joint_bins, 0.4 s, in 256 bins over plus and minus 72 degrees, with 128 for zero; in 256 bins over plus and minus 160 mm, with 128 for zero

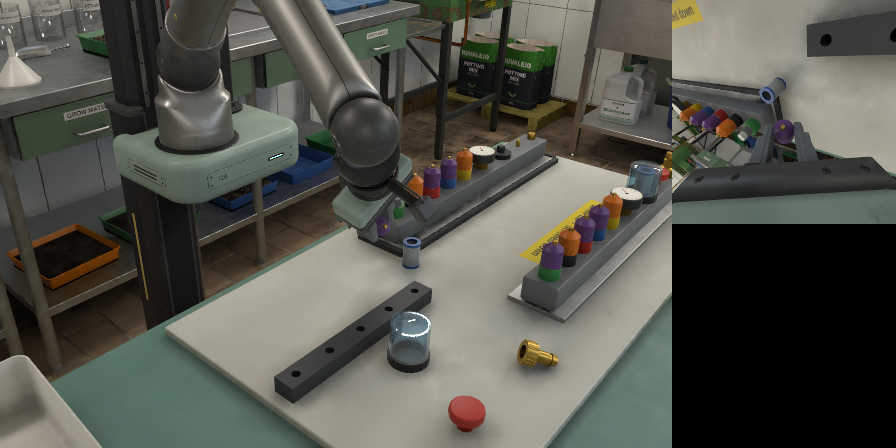R joints 21 46 6 80 19 80 -25, 563 -73 89, -28 49 -83, -5 -87 -49, 26. Torso joints 530. Camera 1079 -722 542, -59 65 -48, 74 68 0

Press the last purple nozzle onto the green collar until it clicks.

136 116 137 147 135 108 101 3 128
